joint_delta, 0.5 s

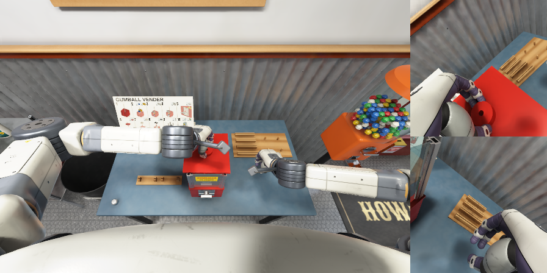R joints 47 63 -95 126 6 -62 90, 400 -230 222, 0 0 -100, 100 0 0, 15, tips 15 32 124, 23 62 126, 6 62 126, -10 40 66, -21 39 60. L joints 62 31 -87 129 29 -83 84, 411 -6 356, -4 -13 -99, -97 26 0, 33, tips 14 -22 124, 24 -69 125, 6 -70 125, -10 -43 56, -22 -42 51. Torso joints 944. Base. Head 0 56. Camera 122 0 863, 56 0 -83, 0 -100 0

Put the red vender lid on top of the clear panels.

R500501500500500501500499t500500500i500500500m500499500r500500500l500500500 L495493495495492493504485t503483496i498511497m500507498r500500500l500500500 B500500500 E500500
